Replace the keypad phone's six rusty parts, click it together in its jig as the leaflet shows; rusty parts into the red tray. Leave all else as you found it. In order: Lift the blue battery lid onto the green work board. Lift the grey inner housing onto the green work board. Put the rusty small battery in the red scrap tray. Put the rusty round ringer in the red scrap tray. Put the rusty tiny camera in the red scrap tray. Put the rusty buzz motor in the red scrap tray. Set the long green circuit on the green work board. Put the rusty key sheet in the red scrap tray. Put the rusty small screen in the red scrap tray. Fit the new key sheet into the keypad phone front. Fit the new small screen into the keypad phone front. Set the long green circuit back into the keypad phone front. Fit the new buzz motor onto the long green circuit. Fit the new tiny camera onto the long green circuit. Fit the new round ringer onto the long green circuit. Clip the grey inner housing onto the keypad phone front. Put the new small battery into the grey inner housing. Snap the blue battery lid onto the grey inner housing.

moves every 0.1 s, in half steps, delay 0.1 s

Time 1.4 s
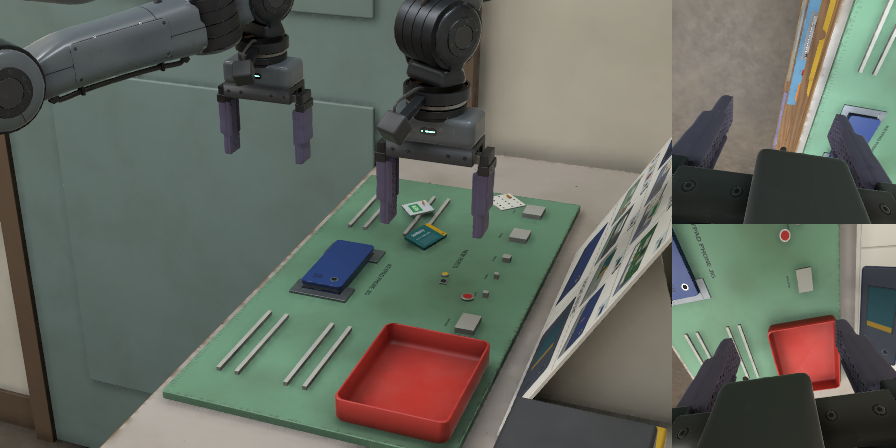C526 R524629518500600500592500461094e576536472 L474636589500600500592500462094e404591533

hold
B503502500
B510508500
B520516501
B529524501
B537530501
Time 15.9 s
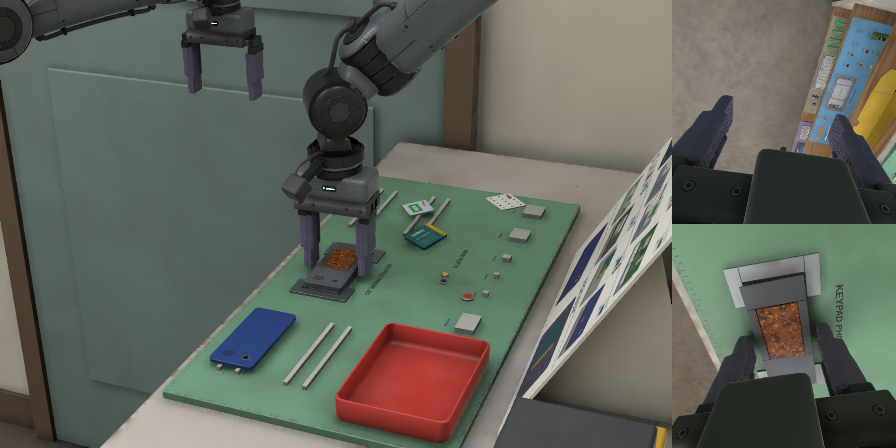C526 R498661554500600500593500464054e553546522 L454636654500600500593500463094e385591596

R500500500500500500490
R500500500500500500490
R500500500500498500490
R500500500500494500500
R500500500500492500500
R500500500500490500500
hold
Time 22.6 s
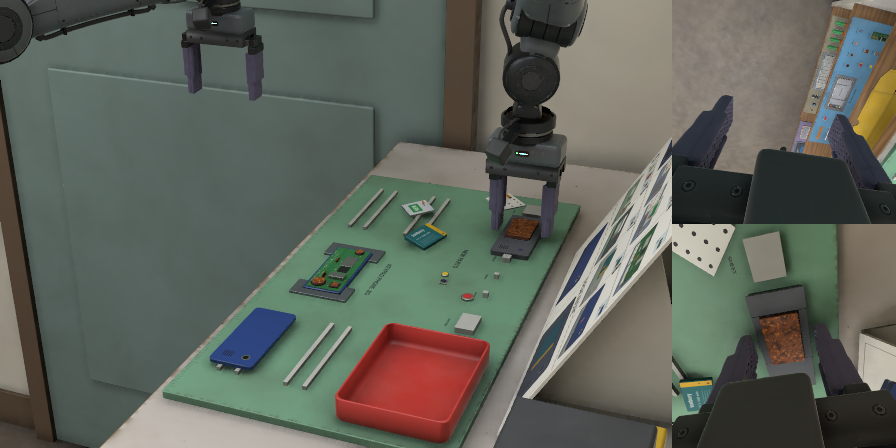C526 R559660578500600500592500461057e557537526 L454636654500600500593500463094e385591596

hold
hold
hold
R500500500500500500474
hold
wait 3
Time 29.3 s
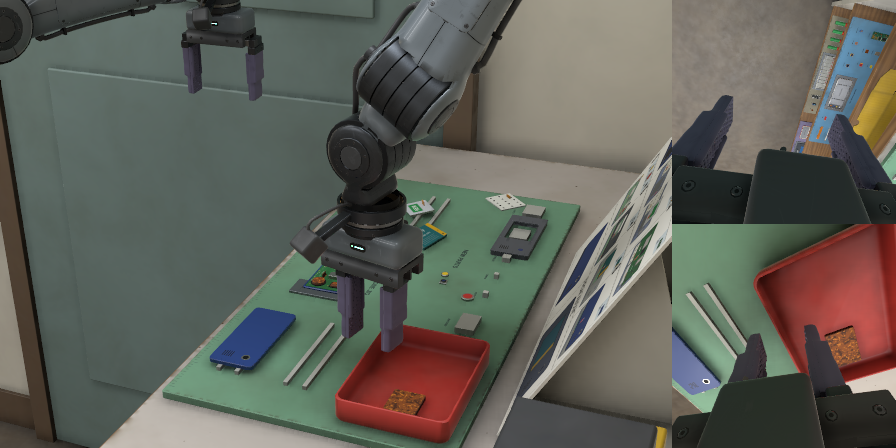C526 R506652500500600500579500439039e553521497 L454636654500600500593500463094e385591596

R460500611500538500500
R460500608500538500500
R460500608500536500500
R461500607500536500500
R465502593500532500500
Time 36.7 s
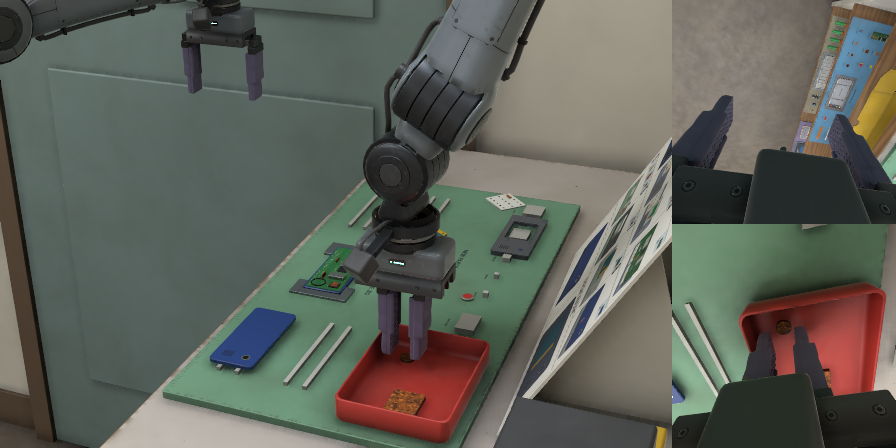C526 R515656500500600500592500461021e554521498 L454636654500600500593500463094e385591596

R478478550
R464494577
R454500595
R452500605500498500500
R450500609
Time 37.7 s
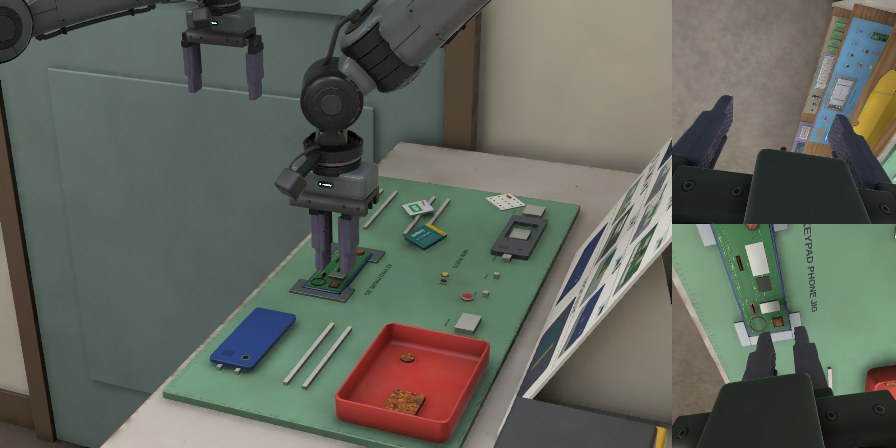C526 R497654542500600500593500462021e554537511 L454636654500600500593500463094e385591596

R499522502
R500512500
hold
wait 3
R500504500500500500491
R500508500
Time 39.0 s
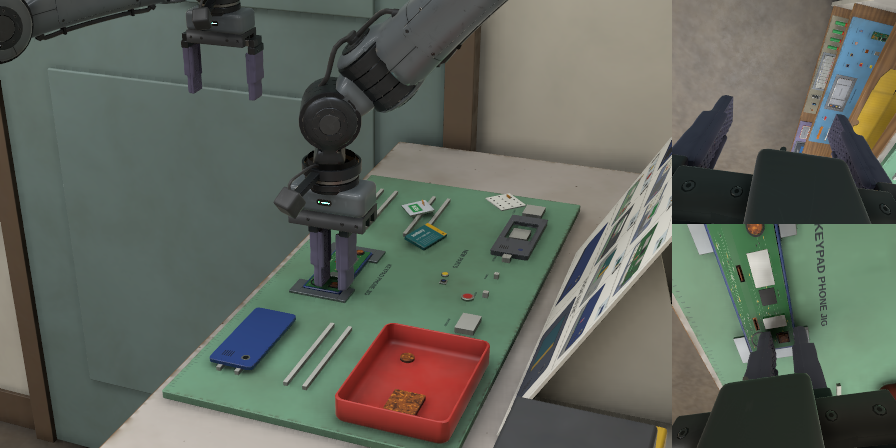C526 R496660542500600500593500462013e553542513 L454636654500600500593500463094e385591596

R500504500
R500504500
hold
hold
R500504500500500500497
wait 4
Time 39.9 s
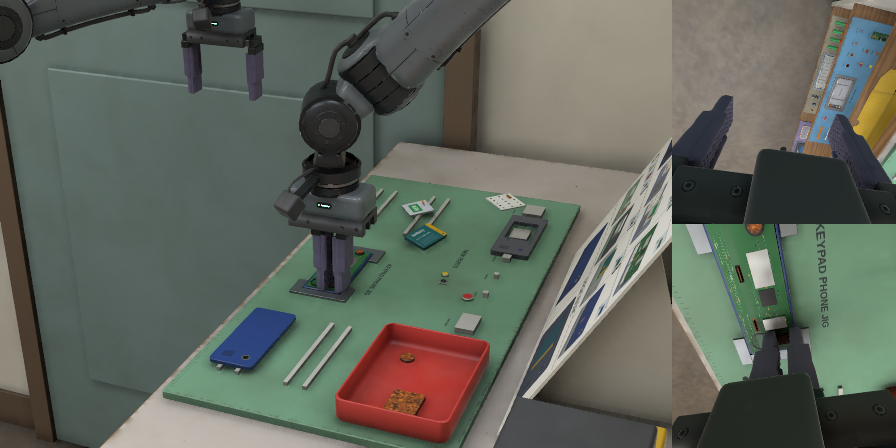C526 R496661542500600500593500462012e553543513 L454636654500600500593500463094e385591596

R500504500500498500497
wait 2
R500502500
R500500500
R500496500
R500492500
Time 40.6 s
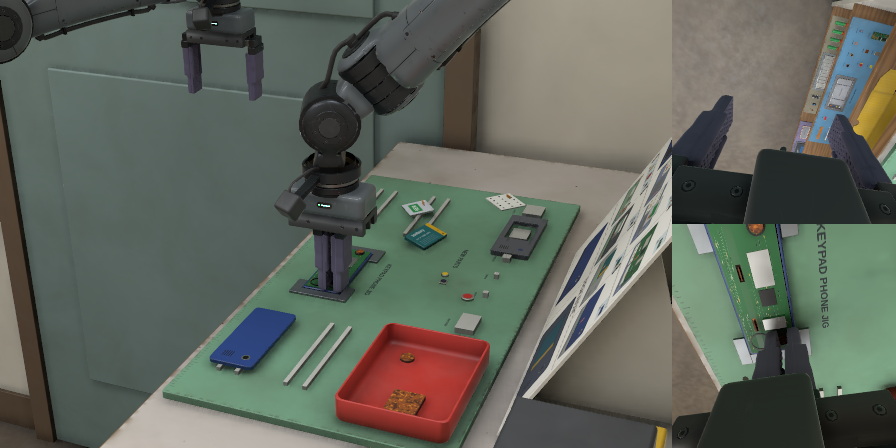C526 R496661542500600500593500463008e553543513 L454636654500600500593500463094e385591596

R500492500
R500496500
hold
hold
R501488498
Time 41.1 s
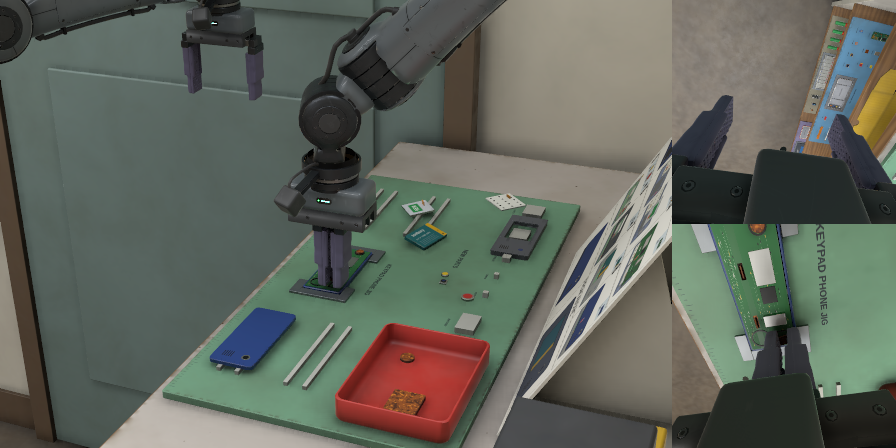C526 R496659542500600500593500463008e553542513 L454636654500600500593500463094e385591596

R505474493
R517466475
R531468451
R547480421500502500500
R558494402
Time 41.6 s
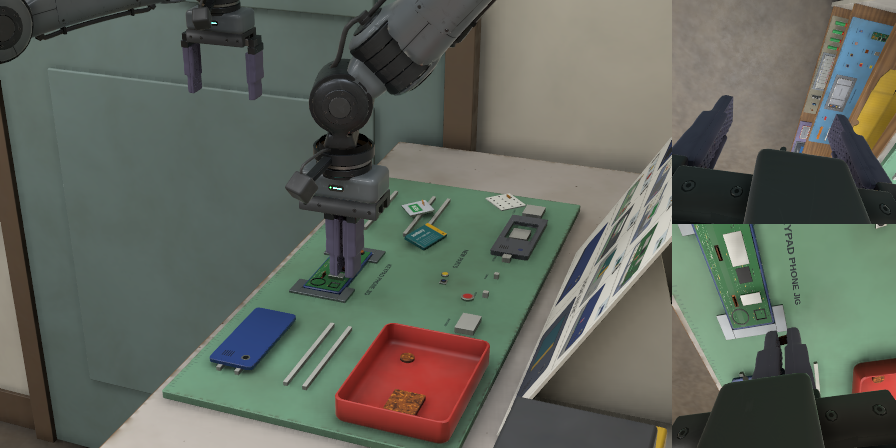C526 R501652534500600500593500463008e555533507 L454636654500600500593500463094e385591596

R566500393
R566500393
R563500398
R555500409
R539500437500502500500
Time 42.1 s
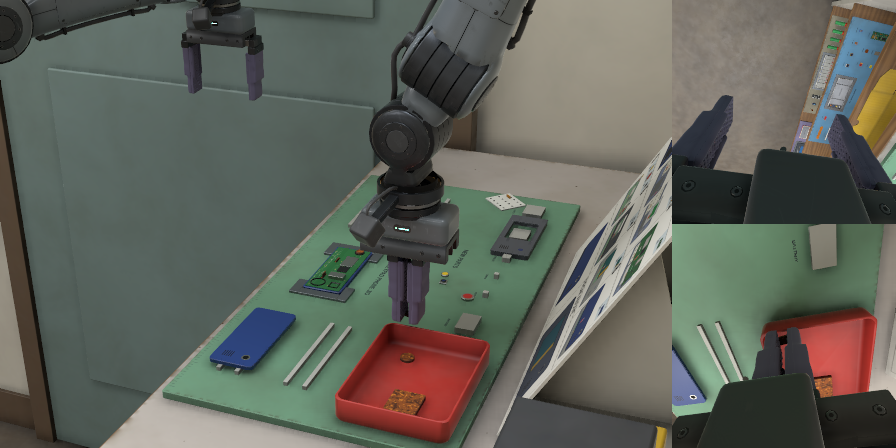C526 R518652506500600500593500462008e554515498 L454636654500600500593500463094e385591596

R521500466
R509502487
R503504495
R500506500
R500508500
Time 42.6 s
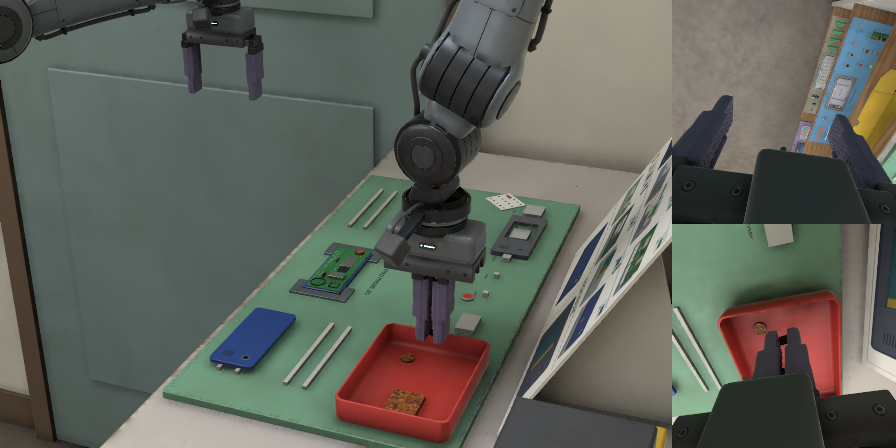C526 R523653499500600500592500461008e554512497 L454636654500600500593500463094e385591596

hold
hold
hold
R499512502
R499524502
R499530502
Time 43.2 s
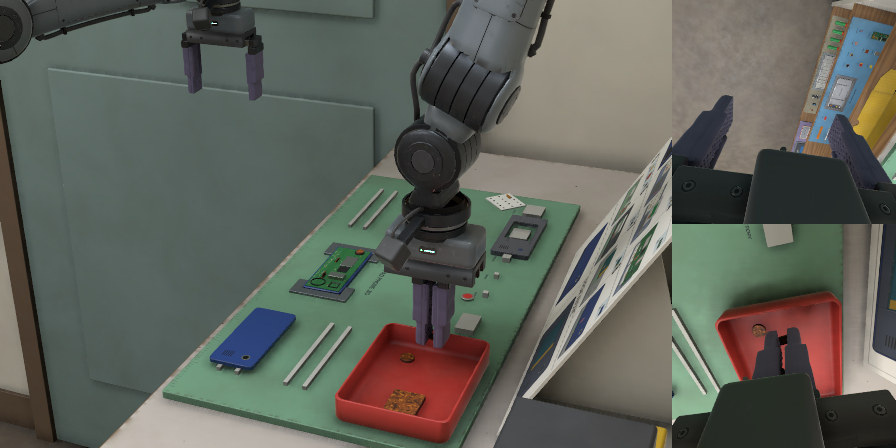C526 R523654499500600500592500461008e554514497 L454636654500600500593500463094e385591596

R500528500
R501522498
R500514500
hold
hold
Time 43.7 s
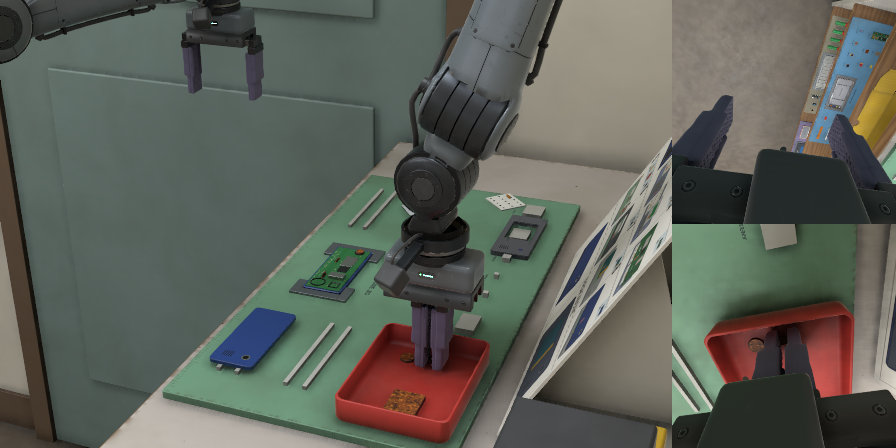C526 R523661499500600500592500461008e554521498 L454636654500600500593500463094e385591596

hold
R500500500500500500508
hold
hold
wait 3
R500494500
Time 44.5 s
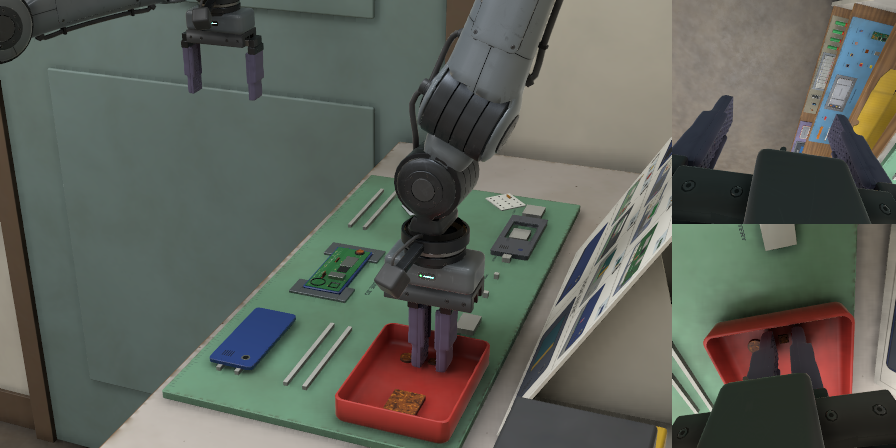C526 R523661499500600500592500461016e554521498 L454636654500600500593500463094e385591596

R500482500
R499468502
R497456508
R490462532
R482480565
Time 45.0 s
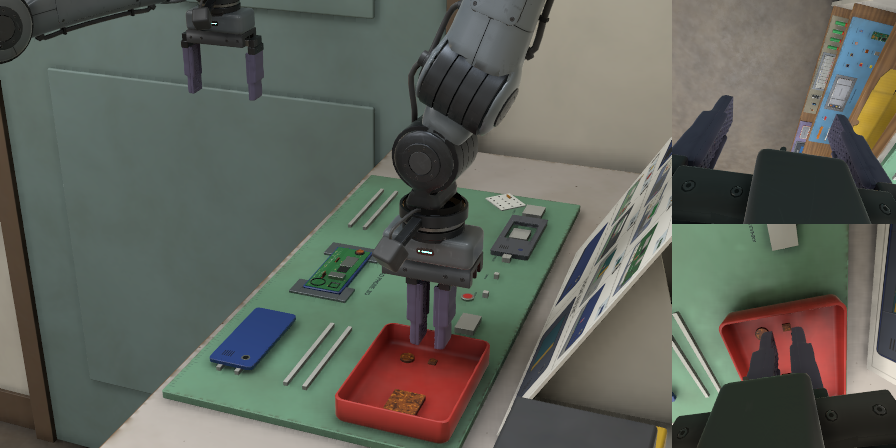C526 R522653500500600500592500461016e554515497 L454636653500600500593500463094e385591596

R473496596
R466500613
R463500620500498500500
R466500620
R465500622
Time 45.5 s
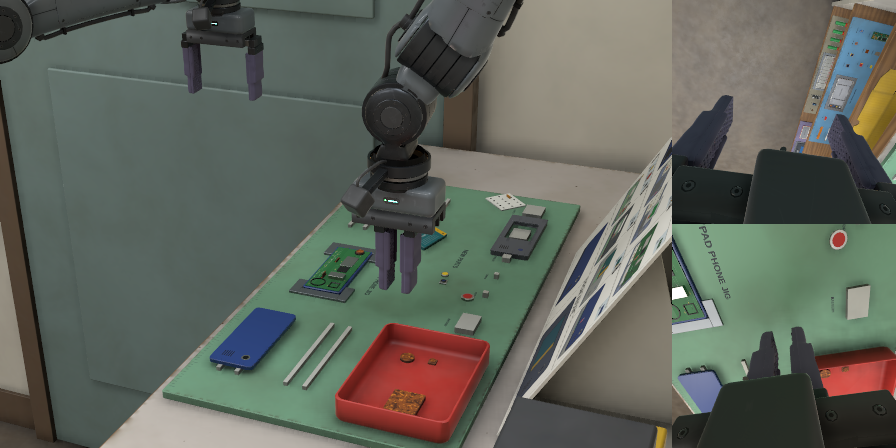C526 R515652525500600500592500462016e555520501 L454636654500600500593500463094e385591596

R465500622e505572564
R467502615e502572579
R472504604
R478512575
R486524541
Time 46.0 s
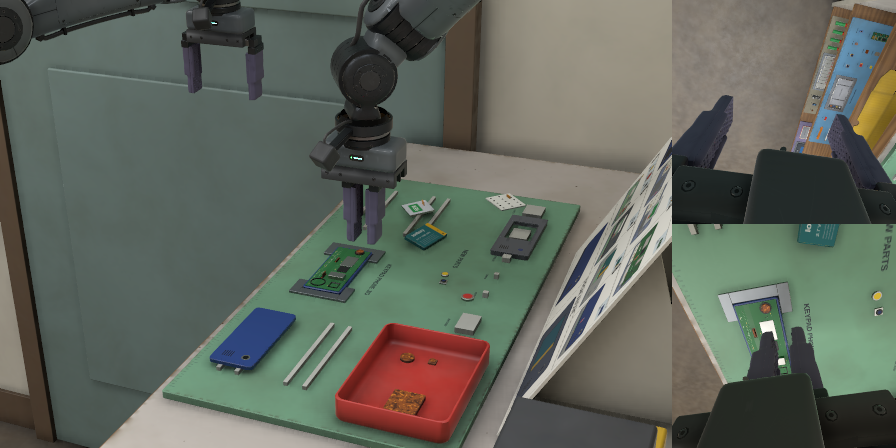C526 R505653560500600501593500462016e555538518 L454636654500600500593500463094e385591596

R493528517
R498522503
R500514500
hold
hold
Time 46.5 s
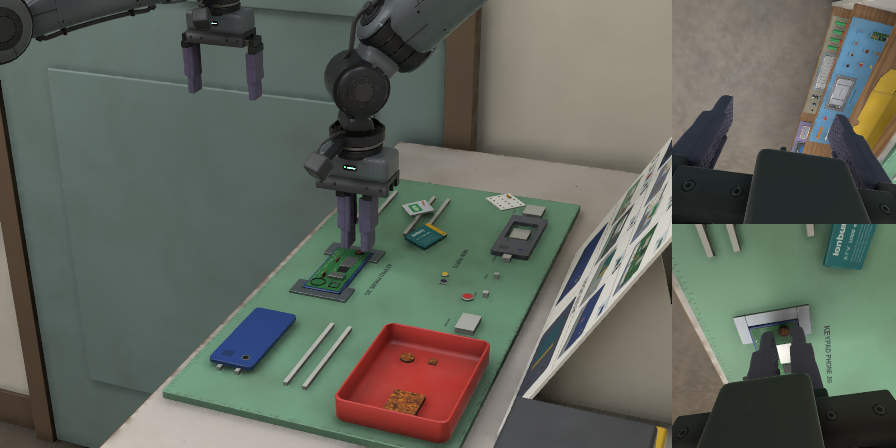C526 R504658563500600500593500462016e554545523 L454636654500600500593500463094e385591596

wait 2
R500504500500500500497
R500508500
R500508500
R499504502
R499506502
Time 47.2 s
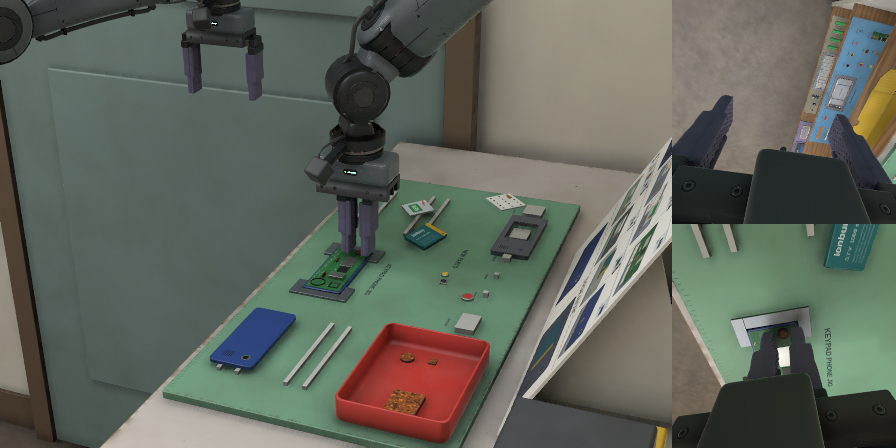C526 R504659563500600500593500462013e553545524 L454636654500600500593500463094e385591596

R500508500
R500506500
R500504500
hold
R500502500
hold
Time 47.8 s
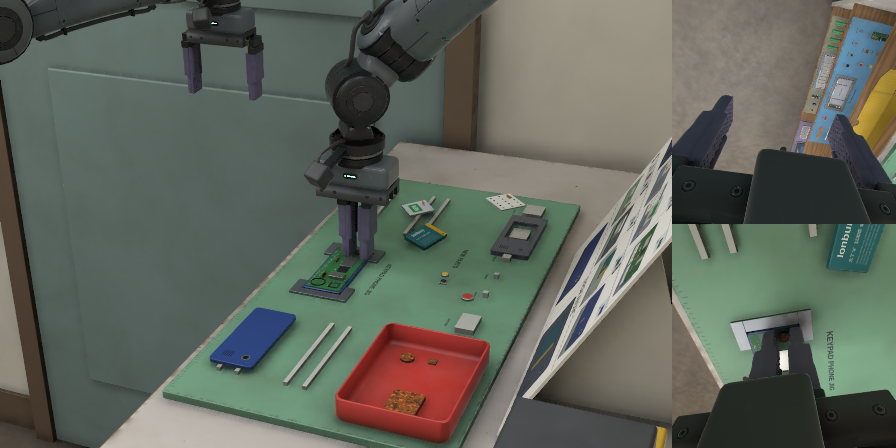C526 R504661563500600500593500462013e553546524 L454636654500600500593500463094e385591596

hold
R500502500500500500497
hold
R500502500500500500496
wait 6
R500498500
R501490498
R501482498500500500497
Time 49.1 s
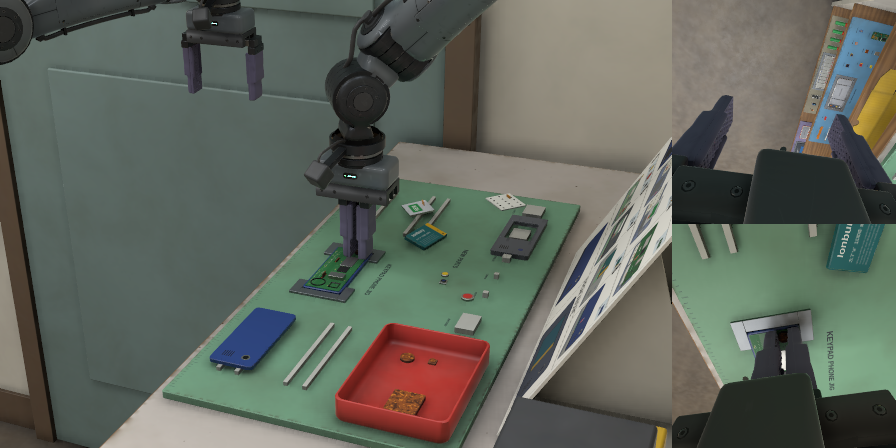C526 R504661563500600500593500462009e553546524 L454636654500600500593500463094e385591596

R505470486
R511460466
R524466437
R533482409
R536496391
